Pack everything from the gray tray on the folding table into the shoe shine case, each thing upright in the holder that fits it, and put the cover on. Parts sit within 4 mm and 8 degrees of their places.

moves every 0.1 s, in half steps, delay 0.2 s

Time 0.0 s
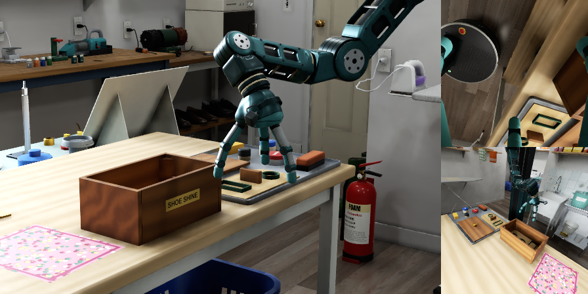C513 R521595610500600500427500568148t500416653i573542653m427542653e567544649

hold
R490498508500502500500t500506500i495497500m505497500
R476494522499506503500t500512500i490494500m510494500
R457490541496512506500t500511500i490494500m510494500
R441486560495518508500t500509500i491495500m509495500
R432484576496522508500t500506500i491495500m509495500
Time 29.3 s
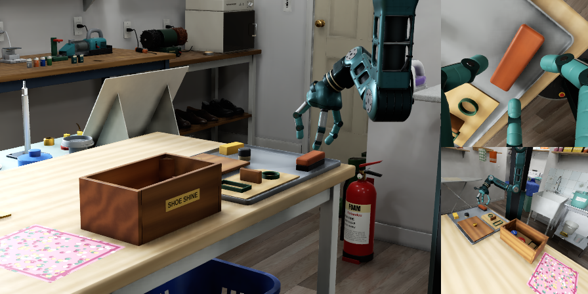C513 R565608728483598510583519448070t500457652i537522652m463522652e594567649

hold
hold
R500512500
R498524499
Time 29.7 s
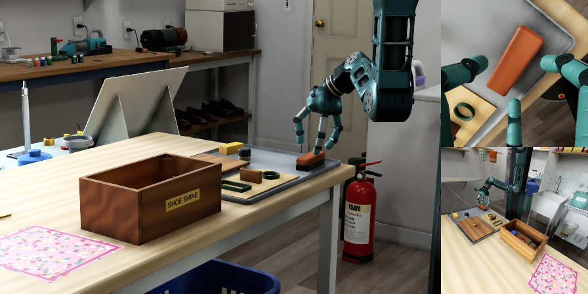C513 R565610728483598510583519448070t500457652i537522652m463522652e594567648

R498534499
R498536499t500503500i498499500m502499500
R500532500t500502500i497498500m503498500
R500522500t500506499i493496499m507496499
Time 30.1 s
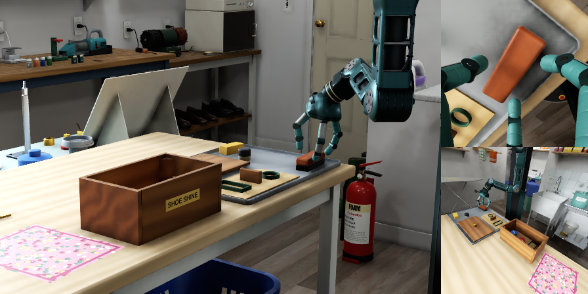C513 R565615728484598510583519448070t500457652i537522652m463522652e594567648

R502512501t500501500i499499500m501499500
Rt500505499i495497499m505497499
Rt500500501i501501500m499501500
Rt500502500i498499500m502499500
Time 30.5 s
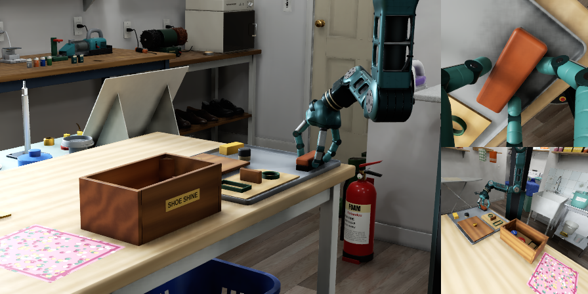C513 R565619728484598510583519448060t500461652i533519652m467519652e594567648

Rt500506501i495497501m505497501
Rt500505500i497498500m503498500
Rt500504499i496498499m504498499
Rt500507497i492495497m508495497
Rt500509497i489494496m511494496
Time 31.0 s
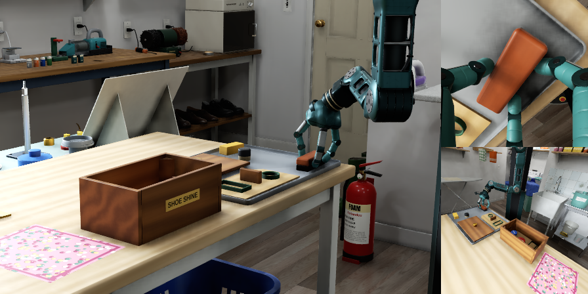C513 R565619728484598510583519448053t500464653i530517653m470517653e594567648

hold
Rt500512497i491495497m510494497
Rt500512497
Rm507496498
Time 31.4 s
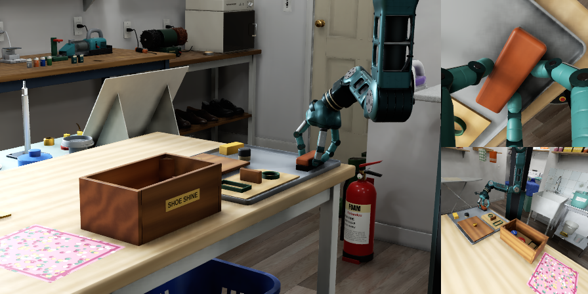C513 R565619728484598510583519448046t500464652i525514650m475514651e594567648

hold
R498496499
R498480499
R497458497
R488432485501498498500
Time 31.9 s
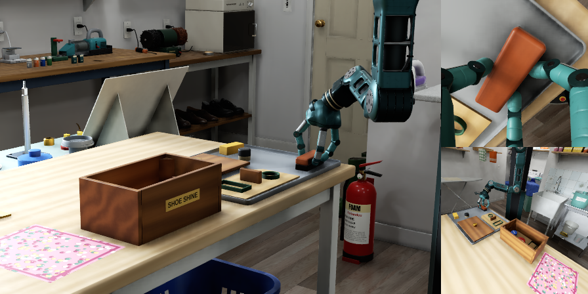C513 R565618728484598510583519448044t500464653i524514650m476514651e594567648

R472418470501492498500
R454422449501482498500
R440436433499476497500
R431452424499470497500
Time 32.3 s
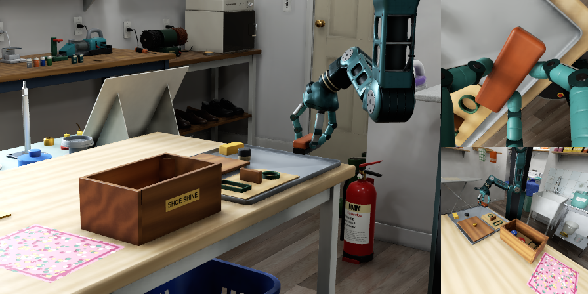C513 R561604724484598510585519452044t500464653i524514650m476514651e594567646

R428462421499468497500
R424470417499466497500
R424476417499466497500
R423480415496466499500
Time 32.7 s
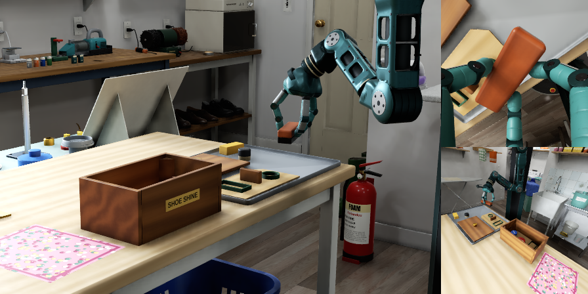C513 R547595708485599507594516470044t500464653i524514650m476514651e597566644

R423484415496466499500
R421486416498466499500
R421490416498466499500
R421492414497466501500
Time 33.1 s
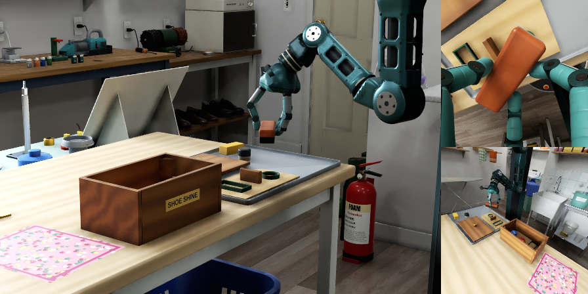C513 R532591691486599502599514494044t500464653i524514650m476514651e599566646

R421494414497466501500
R421494414497466501500
R419496414497466501500
R421498414497466501500
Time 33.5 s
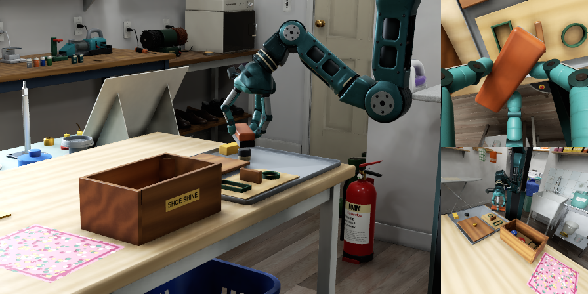C513 R516589673487599499598513517044t500464653i524514650m476514651e594567652

R421498416497466501500
R421498416497466503500
R419500416497466503500
R421500414497466503500
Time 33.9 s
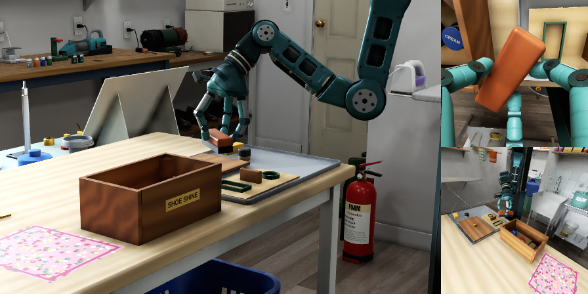C513 R500589656488599495591513540044t500464653i524514650m476514651e582566654

R421500414497466503500
R421498414497466503500
R419498416497466503500
R419498416496466505500
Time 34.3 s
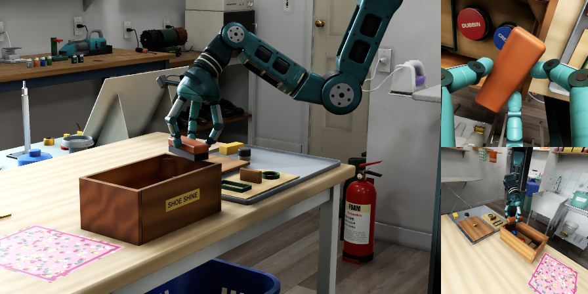C513 R484589638488599490579515560044t500464653i524514650m476514651e567563653

R421500416496468505500
R426500420496476505500
R430500426499482504500
R444498441
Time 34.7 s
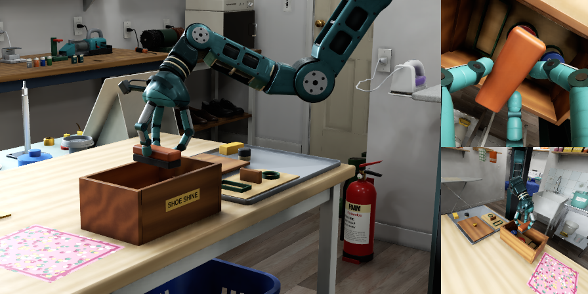C513 R468589620489598486562518576044t500464653i524514650m476514651e551555648

R460498461499496502500
R479500482
hold
hold
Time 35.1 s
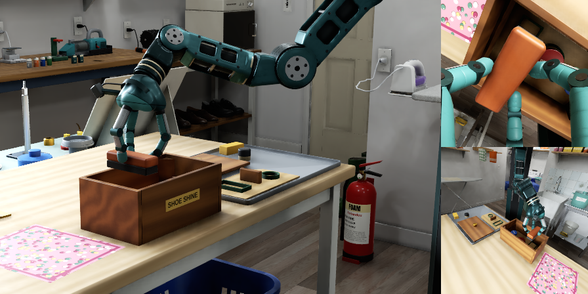C513 R458589609489598485557518580044t500464653i524514650m476514651e539547643

hold
hold
R500520500
R499542502
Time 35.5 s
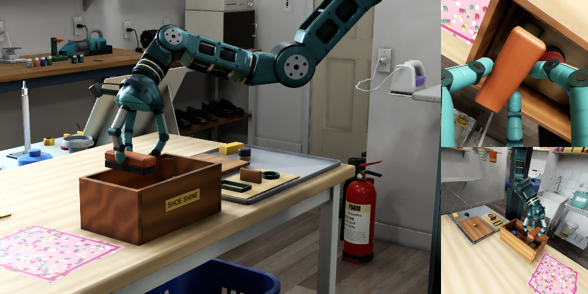C513 R458589609489598485557519580044t500464653i524514650m476514651e539546643

R499566502
R499580502
R501586503
R500578500
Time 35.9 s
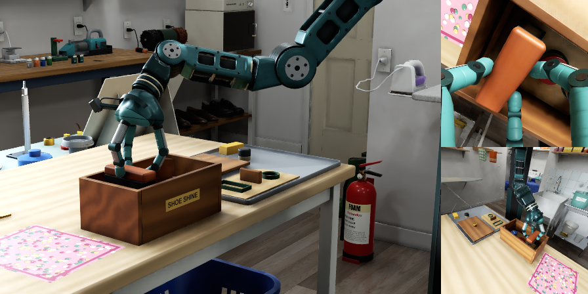C513 R458598609489598485557519580044t500464653i524514650m476514651e539547643

R500558500
R500540500
R499528502
R500522500
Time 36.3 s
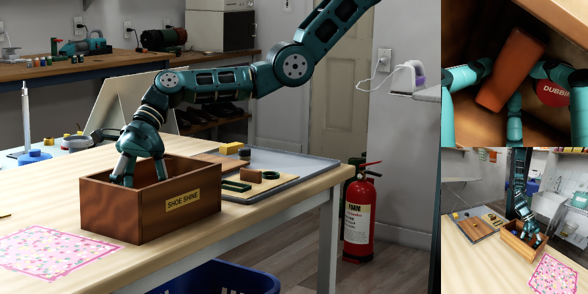C513 R458613609489598485557519580044t500464653i524514650m476514651e538546643

R502514501
R500504500
hold
hold
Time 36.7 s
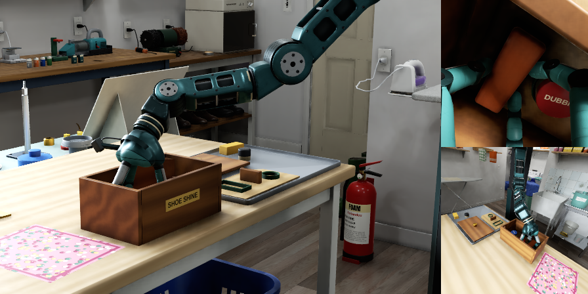C513 R458617609489598485557519580044t500464653i524514650m476514651e537545642

hold
Rt500509498i498499499m502499499
Rt500502499i505503501m495503501
Rt500497500i510506502m490506502
Rt500497500i511506502m489506502
Rt500497500i509505502m491505501
Rt500499500i503502501m497502500
hold
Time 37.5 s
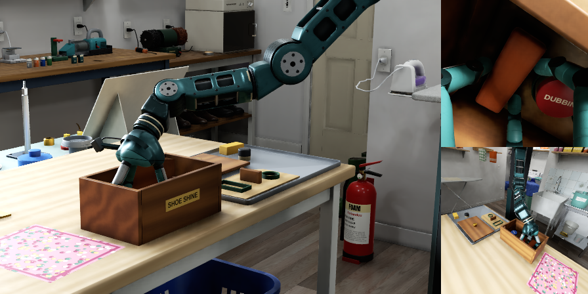C513 R458617609489598485557519580058t500461653i532518652m468518652e537545642

R500498500
R500482500
R500460500
R501432504500502500500
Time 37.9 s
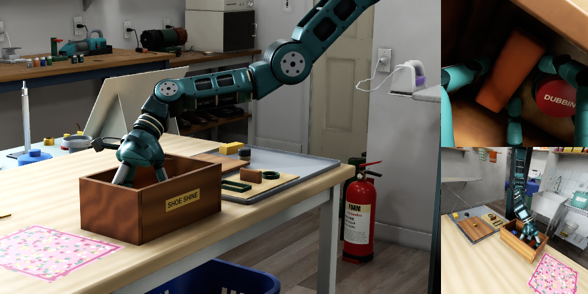C513 R458617609489598485557519580064t500460653i535520653m465520652e537545642

R504414512498504499500
R513412536499510497500
R521422562499516496500i499500500m501499500
R530444586500524494500
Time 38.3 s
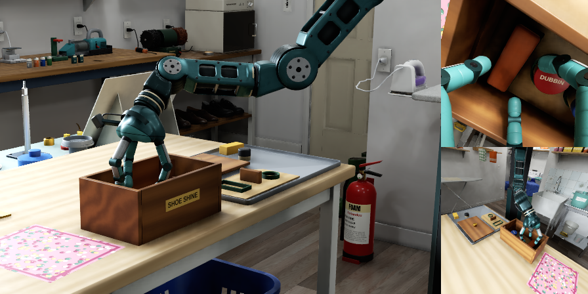C513 R458602611488598484559519579064t500460653i535520653m465520652e540548643

R532466599500530494500
R534484605501534492500
R536492607501534492500
R536498605501534492500
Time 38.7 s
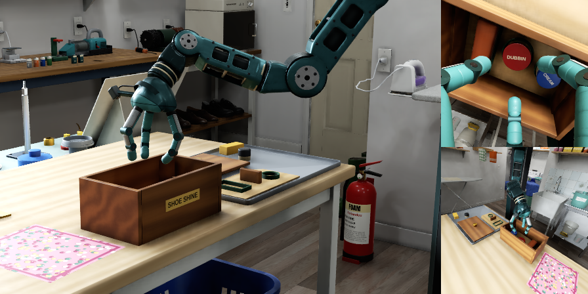C513 R464592629489598486573517567063t500460653i534520653m466520652e547553649

R536500605501534492500
R536502605501534492500
R536500607502534494500
R536502605502534494500
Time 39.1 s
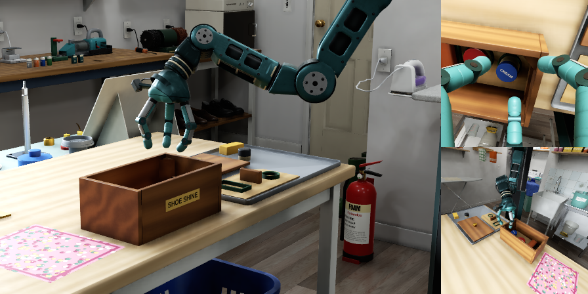C513 R472591651491599488588513547063t500460653i534520653m466520652e554557656

R536500605502536494500
R536500605503536492500
R534500606502534494500
R534500606502534494500
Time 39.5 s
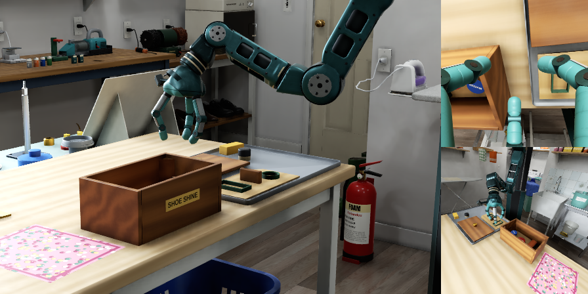C513 R480591672493599491597509523063t500460653i534520653m466520652e559559662

R536500607502534494500
R536500605502534494500
R536502605502536494500
R534502605504536495500
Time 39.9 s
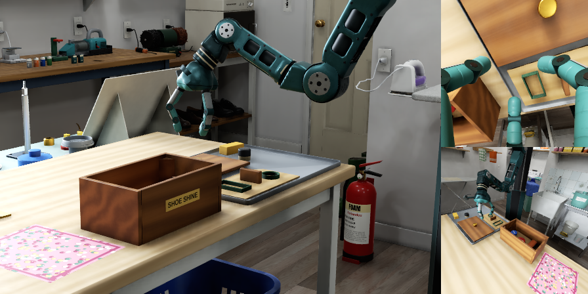C513 R487591694495600493600505499063t500460653i534520653m466520652e561559668

R534504605504534495500
R536506605504534495500
R536506605503534497500
R536508605503534497500
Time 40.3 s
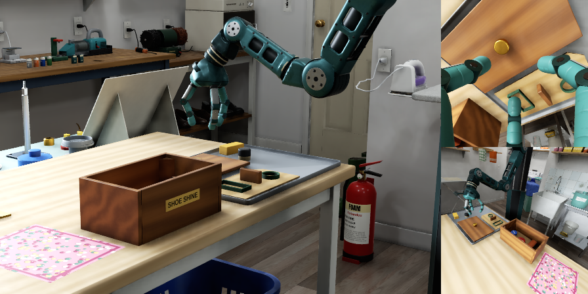C513 R494592716497600495597502474063t500460653i534520653m466520652e562557675

R536510605503536497500
R536512605503536497500
R534516605505534497500
R534522605505532497500
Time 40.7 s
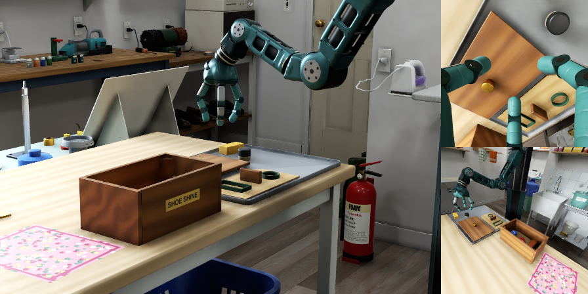C513 R502594738498600497587500451063t500460653i534520653m466520652e562554684

R534530600503528497500
R529542588503522497500
R524552572503514499500
R516554541
